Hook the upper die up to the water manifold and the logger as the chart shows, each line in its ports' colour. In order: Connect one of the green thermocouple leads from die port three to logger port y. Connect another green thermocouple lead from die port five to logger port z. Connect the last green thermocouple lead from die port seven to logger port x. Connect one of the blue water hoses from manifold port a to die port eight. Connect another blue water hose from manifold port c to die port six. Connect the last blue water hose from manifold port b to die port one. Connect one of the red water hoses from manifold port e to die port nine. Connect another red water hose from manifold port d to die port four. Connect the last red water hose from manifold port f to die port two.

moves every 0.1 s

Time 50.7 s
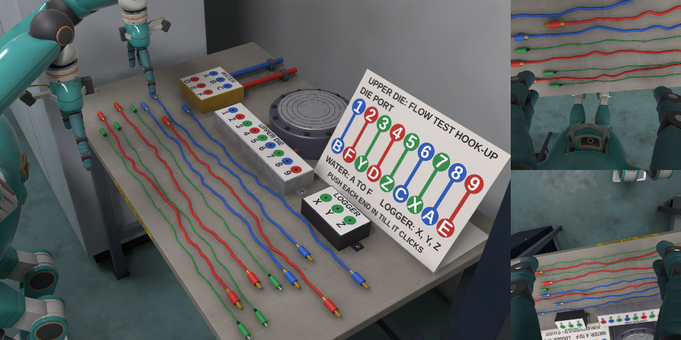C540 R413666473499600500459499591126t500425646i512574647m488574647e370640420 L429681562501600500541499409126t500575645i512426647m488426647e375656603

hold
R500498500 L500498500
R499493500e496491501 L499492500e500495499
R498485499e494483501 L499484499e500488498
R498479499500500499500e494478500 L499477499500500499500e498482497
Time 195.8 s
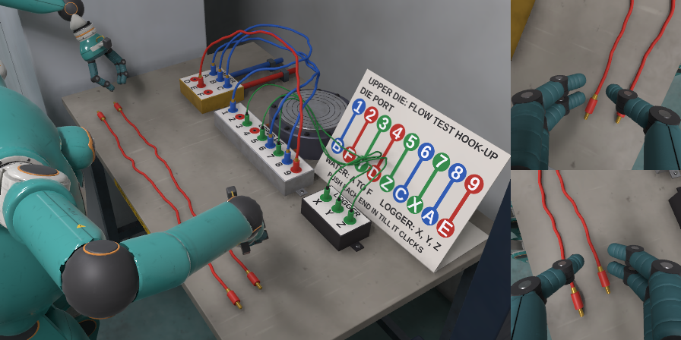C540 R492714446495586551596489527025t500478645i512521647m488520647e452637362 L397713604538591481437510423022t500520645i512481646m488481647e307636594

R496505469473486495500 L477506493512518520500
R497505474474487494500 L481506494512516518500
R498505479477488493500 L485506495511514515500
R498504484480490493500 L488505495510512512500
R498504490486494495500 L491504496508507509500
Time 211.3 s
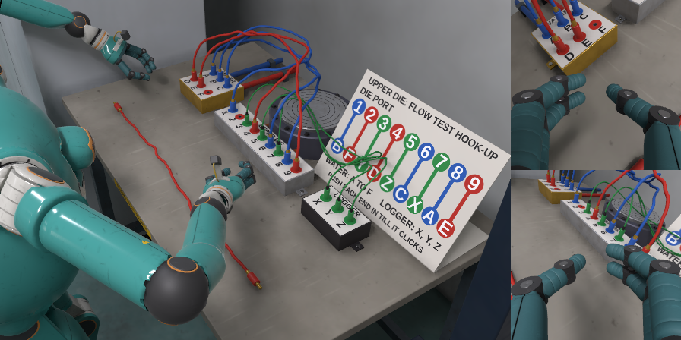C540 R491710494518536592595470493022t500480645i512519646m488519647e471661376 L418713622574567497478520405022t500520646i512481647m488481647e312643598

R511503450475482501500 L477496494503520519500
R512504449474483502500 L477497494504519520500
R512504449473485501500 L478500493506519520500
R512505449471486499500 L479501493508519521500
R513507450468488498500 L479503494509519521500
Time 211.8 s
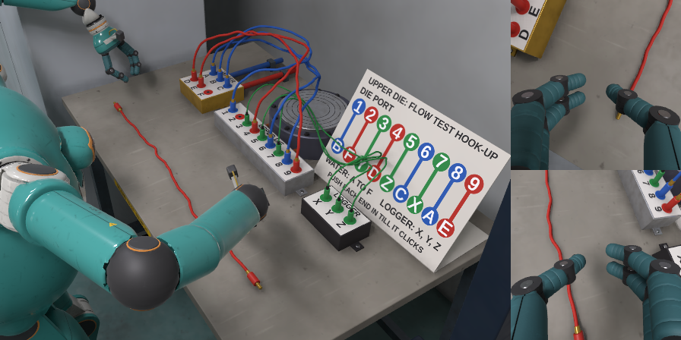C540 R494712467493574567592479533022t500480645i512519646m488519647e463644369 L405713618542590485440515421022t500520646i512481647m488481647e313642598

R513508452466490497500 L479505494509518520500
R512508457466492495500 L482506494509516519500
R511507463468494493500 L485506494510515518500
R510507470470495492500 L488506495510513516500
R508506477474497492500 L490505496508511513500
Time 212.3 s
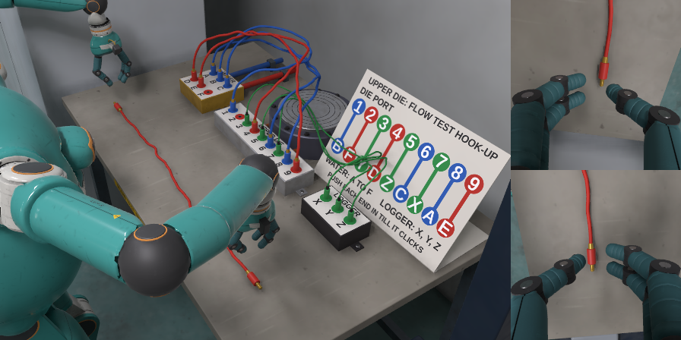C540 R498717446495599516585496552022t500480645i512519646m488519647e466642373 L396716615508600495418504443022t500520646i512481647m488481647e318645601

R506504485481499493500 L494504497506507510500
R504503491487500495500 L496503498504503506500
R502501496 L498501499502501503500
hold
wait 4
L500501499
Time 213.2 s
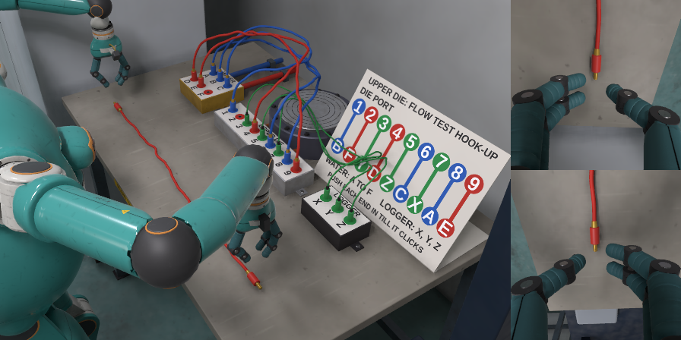C540 R499718442500600500585500553022t500480645i512519646m488519647e469643377 L394717615500600500415500447022t500520646i512481647m488481647e321646602

hold
L500501499
hold
hold
R498511502498501499500 L502510497501500501500
R495521505496501497500 L504520494503500502500
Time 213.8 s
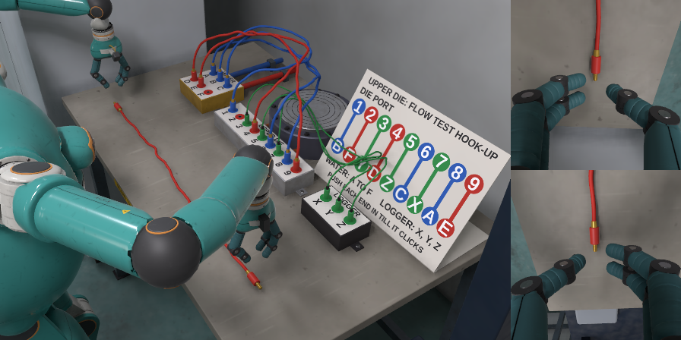C540 R499719443500600499585500552022t500480645i512519646m488519647e470643378 L394718614499600501415500447022t500520646i512481647m488481647e322647602

R494525507496501497500 L506525492504501503500
R496523507497501497500 L506524493504501502500
R497527504498501499500 L503527495503500501500
R498528502 L500528498
R500523500 L500523500
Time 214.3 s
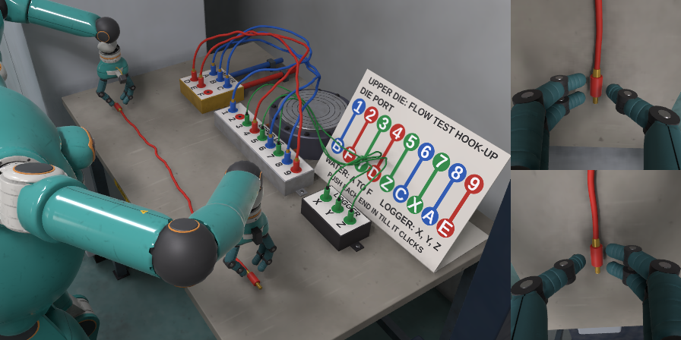C540 R497734445503600494586500551022t500480645i512519646m488519647e475649383 L396733611496600506415500448022t500520646i512481647m488481647e326654605

R500516500 L499516500
R500511500 L500511500
R500508500 L500509500
R500505500
L499505500
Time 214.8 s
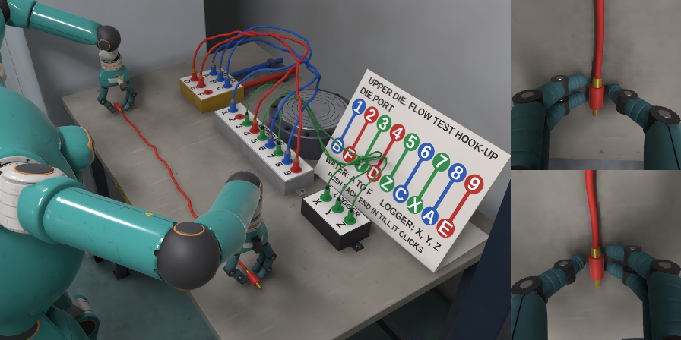C540 R497738445504600494586500551022t500480645i512519646m488519647e475651384 L396737611497600507415501448022t500520646i512482646m488481647e327656605

Li500499501
Ri500500501
Rt500503501i500497501m500496500 Lt500496500i500503501m500505500
Ri500496501m500495500 Lt500495500i500504501m500506500
Rt500504501m500495500
Rt500505500i500495500m500495500 Lt500495500i500505500m500506500
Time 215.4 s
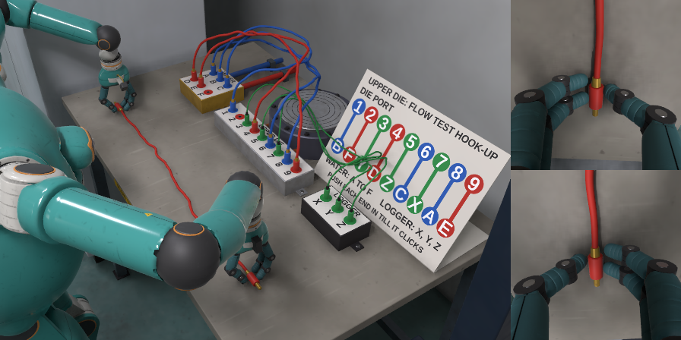C540 R497738445503600494586500551017t500482646i512517647m488515647e475651384 L396737611497600507415501448015t500517646i512483647m488485647e327656605

Rt500506500i500494500m500495500 Lt500499500i500505500m500501500
Rt500506500m500494500 Li500505500m500501499
Rt500501500i500495500m500499500 Lt500501500i500505500
Ri500495500m500500499
Rt500503499i500499500m500497499 Li500504500
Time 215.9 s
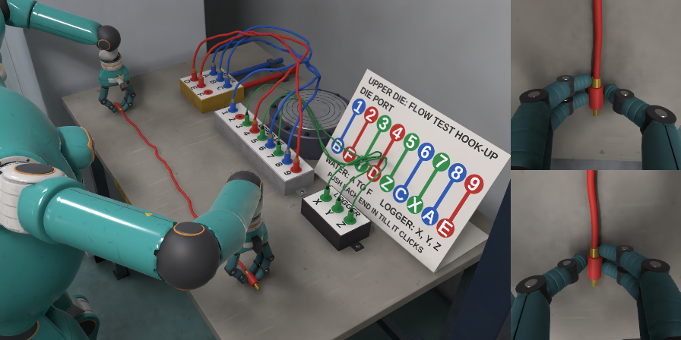C540 R497738445503600494586500551013t500482646i512511647m488514647e476651384 L396737611497600507415501448013t500516645i512488646m488485647e327656605

Rt500514495i500493497m500489496 Lt500494498i500503499m500505498
R500505500t500525488i500486493m500481492 Lt500483493i500510496m500513495
Rt500532483i500479489m500476488 Lt500473486i500518491m500521491
Rt500530483i500479489m500476488 Lt500472484i500520490m500522489
Rt500529484 Lt500473485m500522490
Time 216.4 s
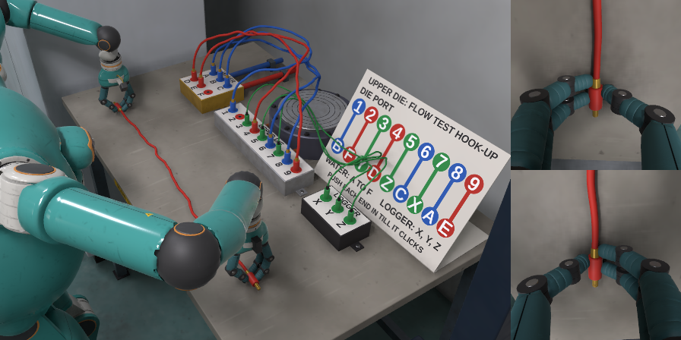C540 R497739445504600494586500551008t500486645i512510646m488512647e476652384 L396738611497600507415501448009t500514644i512489645m488487646e327656605

hold
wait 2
R500495501 L500495499
R500485502 L501485499
R500472505500500500500 L503472501500499500500
R500464507501502502500 L502464501499498499500
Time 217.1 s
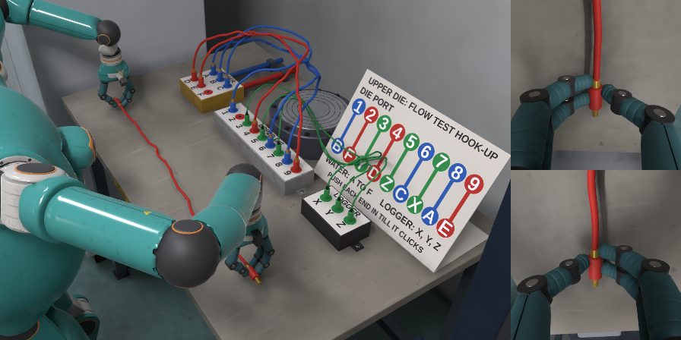C540 R497732446504600494586500551008t500486645i512510646m488512647e475649383 L397732611496600506415500447008t500513644i512489645m488487646e326654605

R500457510503507505500 L504457504496493497500
R501453513506512509500 L505453506494488494500
R501452515508515512500 L506451508492484492500
R501452516509517514500 L506451508491482491500
R501452518510517517500 L506453509489481490500
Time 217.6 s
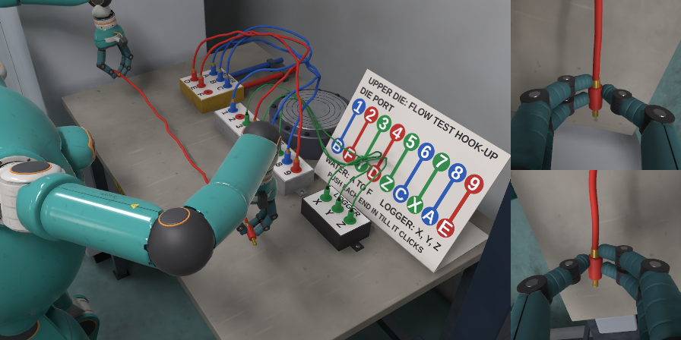C540 R497707454487599508594510531008t500486645i512510646m488512647e474643383 L400706614508600496429503429008t500513644i512489645m488487646e321645602

R502454520511516518500 L506454510488481489500
R502456523512515519500 L508457510488482488500
R502459527512513519500e507496514 L512459510488483487500
R502462534512510519500 L516463510487485487500
R502466541513508518500 L520468510487487487500e505498501
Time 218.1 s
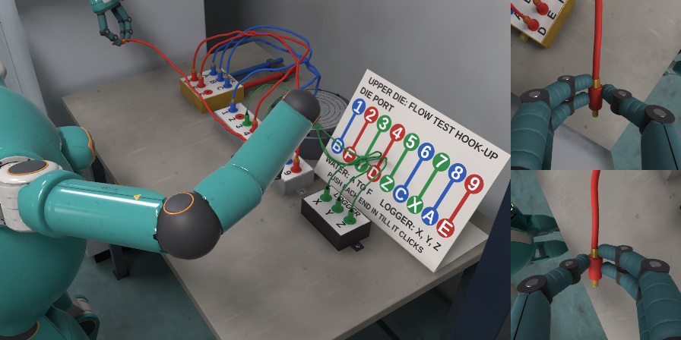C540 R498683468461585535592537513008t500486645i512510646m488512647e477641390 L405683619534592480455497411008t500513644i512489645m488487646e318641600

R503471548513507517500 L525473509487489488500e510499503
R504476552512505515500 L529476508488490488500e513503506
R504480557512505512500 L533481508489492488500
R503486560511505510500 L535488507490493489500
R502488563511505508500 L538490506491494490500
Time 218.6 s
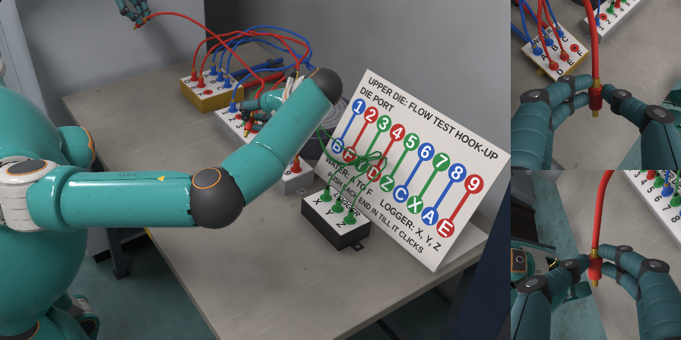C540 R500670497447563557582556514008t500486645i512510646m488512647e484645409 L422670622556577469469485406008t500513644i512489645m488487646e327643603

R502491565512505506500e509521544 L539493505492495490500
R503496566512506503500e506525543 L540497505494495490500
R503500566513507501500e502521541 L540499505495495490500
R501501566515508499500e499516536 L540500504496495489500
R500503567516510498500e498516533 L540502503497495488500
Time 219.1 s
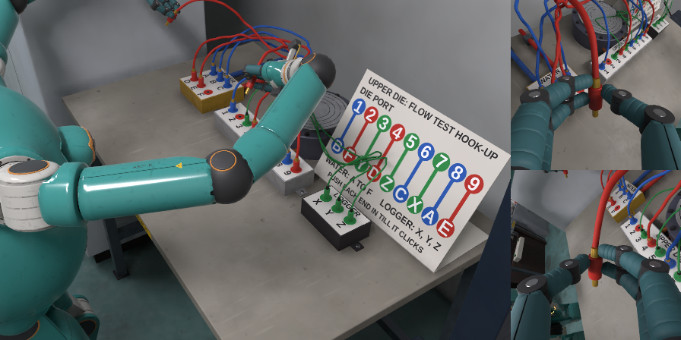C540 R502667533451545575580557519008t500486645i512510646m488512647e487655432 L444667625572561466474479406008t500513644i512489645m488487646e340649606

R500507567517511497500e497521530 L539507502498495487500
R499509566518513495500e495524528 L537509501499494486500
R498513565519515493500e493528524 L534511500499493485500
R495515562520518491500e491532523 L531513499500492484500
R492524556519520490500e490537520 L526522496500490485500
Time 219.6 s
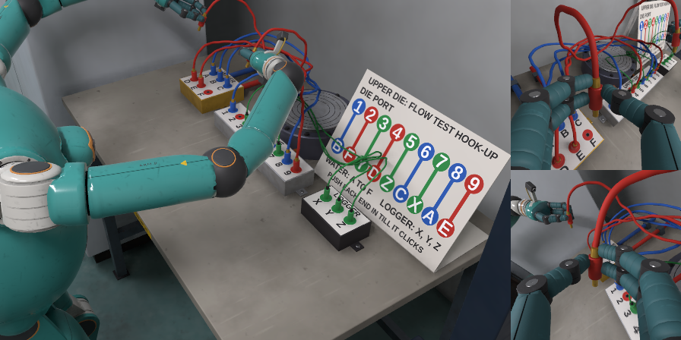C540 R503671565472525593588545515008t500486645i512510646m488512647e483668448 L462671625587542473479481404008t500513644i512489645m488487646e346659607

R490526549518522489500e488536518 L520524494501489485500
R487534536516524488500 L510531492502487486500
R483537524514525488500 L501533491503486487500
R482535511512524489500e492510511 L492533490503485489500
R484535502509524490500e488520513 L488532490504484491500
